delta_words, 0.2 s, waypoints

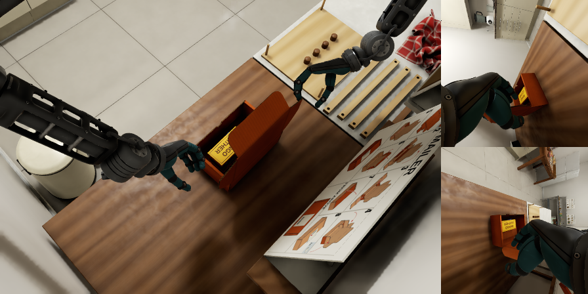R -29 860 333, 53 79 -32, 22 24 95, 40, tips 15 19 124, 21 74 125, 4 75 125, -13 75 121. L 299 921 597, -31 65 -69, 91 1 -41, 40, tips 15 -19 124, 21 -74 125, 4 -74 125, -13 -75 122. Base. Camera 1079, 5 90 43, 100 -5 0

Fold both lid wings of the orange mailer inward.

R right 10 down 22 near 18 tipaway 3 ccw 17 tipright 1 open 1t500500500i500500500m500500499r500500500 L right 0 close 1t498500500i500500500r500500500 B500500500
